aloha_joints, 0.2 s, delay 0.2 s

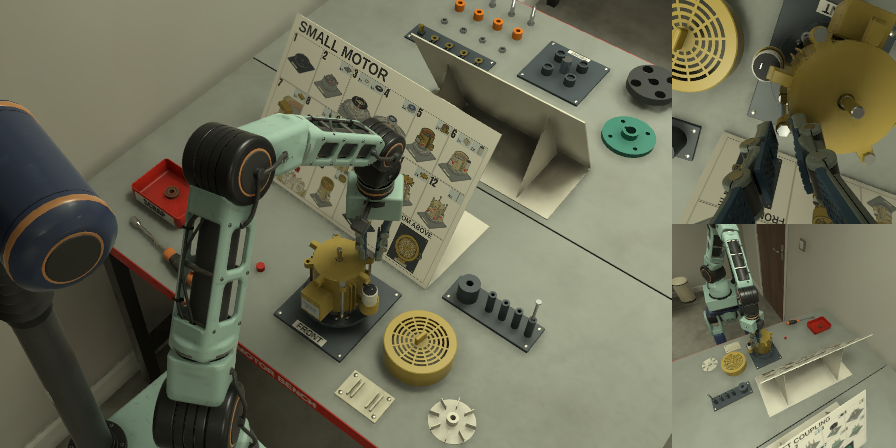R joints -33 30 -28 102 17 52 139, 507 101 180, 0 0 -100, -63 77 0, 16. Torso joints 428. Base. Camera -235 -498 1458, 45 42 -78, 69 -72 1
[-0.585, 0.524, -0.483, 1.782, 0.298, 0.907, 2.426, 0.12, 0.428, 0.000, 0.000, 0.000]

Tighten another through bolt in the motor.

[-0.509, 0.506, -0.383, 1.784, 0.232, 0.895, 2.048, 0.12, 0.428, 0.000, 0.000, 0.000]
